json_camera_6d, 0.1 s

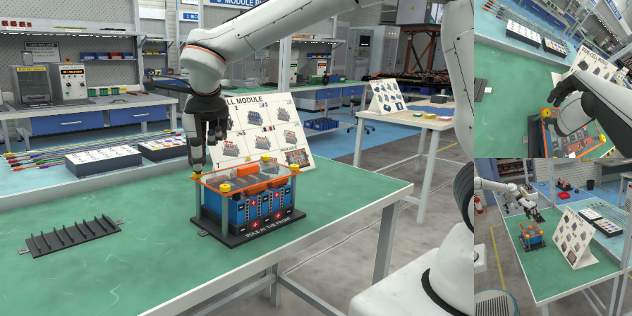R -99 9 871, -1 95 30, -12 -30 95, 38, tips 21 37 177, 34 96 178, 9 96 178, -14 57 94, -31 56 84. Base. Camera 438, 1 -95 -30
{"arm": {"position": [-0.099, 0.009, 0.871], "rotation": [-0.993, 0.023, -0.115, -0.116, -0.301, 0.947], "gripper": 0.038, "thumb": [0.021, 0.037, 0.177], "index": [0.034, 0.096, 0.178], "middle": [0.009, 0.096, 0.178], "ring": [-0.014, 0.057, 0.094], "little": [-0.031, 0.056, 0.084]}, "base": [0.000, 0.000, 0.000]}

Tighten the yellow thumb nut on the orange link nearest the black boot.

{"arm": {"position": [-0.098, 0.020, 0.874], "rotation": [-0.994, 0.023, -0.110, -0.112, -0.300, 0.947], "gripper": 0.039, "thumb": [0.020, 0.036, 0.176], "index": [0.034, 0.096, 0.178], "middle": [0.009, 0.096, 0.178], "ring": [-0.014, 0.057, 0.094], "little": [-0.030, 0.056, 0.084]}, "base": [0.000, 0.000, 0.000]}
